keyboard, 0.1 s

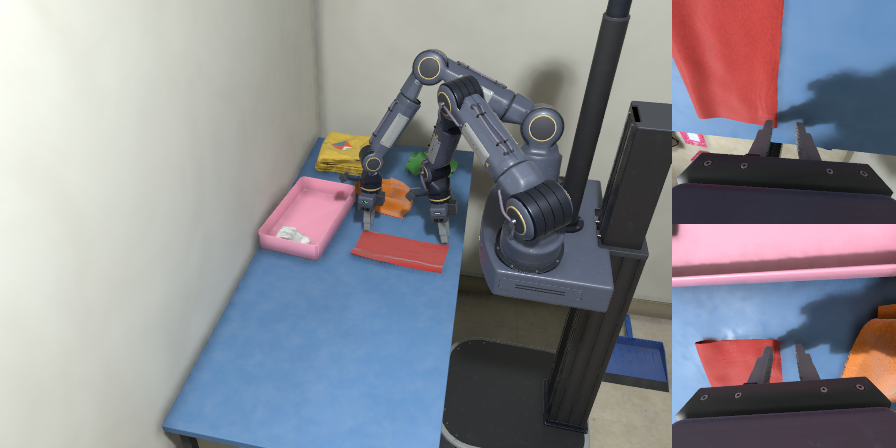R 68 1134 1500, -4 99 -11, 31 11 94, 32. L 298 1132 1426, 18 97 -18, 31 12 94, 32. Base. Camera 1159, -2 60 80, 100 3 0

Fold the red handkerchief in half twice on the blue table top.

R> d1 r4 w1 i1 z3 L> r4 w1 i1 z3
